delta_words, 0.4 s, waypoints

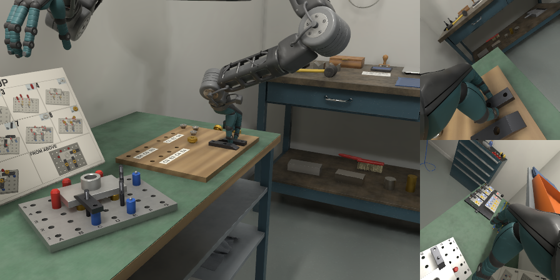R -317 101 850, 0 100 0, -38 0 -93, 96, tips 15 -12 123, 21 106 124, 4 106 125, -13 107 122. L 79 442 1317, 2 100 0, -46 1 -89, 9, tips 15 -29 124, 16 -64 125, 7 -43 73, -10 -40 64. Base. Camera 471, 0 32 95, 100 -1 0

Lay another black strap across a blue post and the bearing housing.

R right 0 L left 3 up 13 near 4 tipaway 0 close 9t504470487i505527488m500500496r500500496
